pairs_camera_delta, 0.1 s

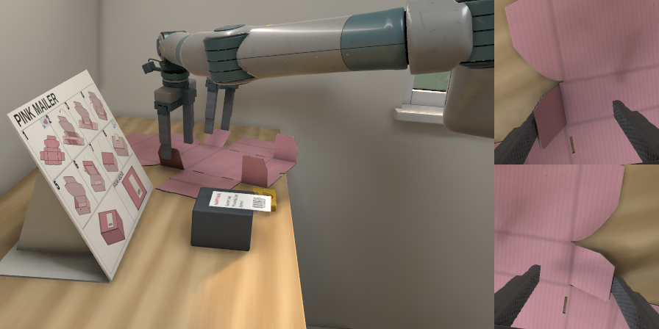R -88 -107 1637, -13 97 19, 38 -13 92, 100. L -178 -47 1433, -2 90 43, 40 -39 83, 100. Base. Camera 475, 8 -95 -31

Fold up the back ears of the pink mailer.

R: position x=+0 y=+0 z=+1 rotation rx=-0.1 ry=+0.0 rz=+0.0 grip=-1 | L: position x=+1 y=+0 z=+3 rotation rx=+0.0 ry=+0.1 rz=-0.1 grip=-1 | base forward=+0 left=+0 turn_left=+0.0
